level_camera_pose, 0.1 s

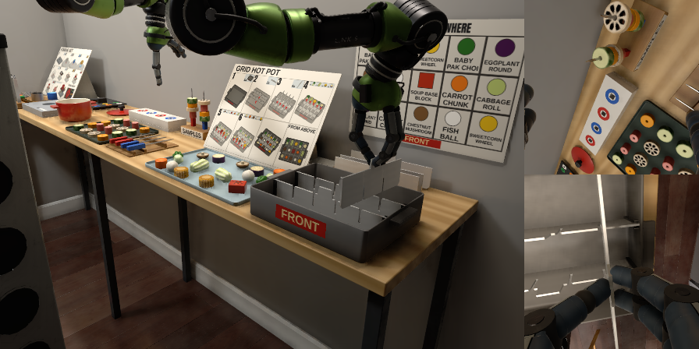R 214 217 691, 7 98 -17, 72 -16 -68, 0, tips 0 -8 145, 12 7 146, -12 7 146. L -308 117 1354, 16 84 52, -36 54 -76, 126, tips 0 75 145, 12 -74 147, -12 -74 147. Base. Camera 369, 0 35 94, 100 -1 0
R554554423507598483572484432000t500500500i500500500m500500500 L423529588516584552464554424126t500500500i500500500m500500500 B500500500

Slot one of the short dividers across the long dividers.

R553555423506598482571483432000t500510496i500489495m500489495 L423529589516584552464554424126
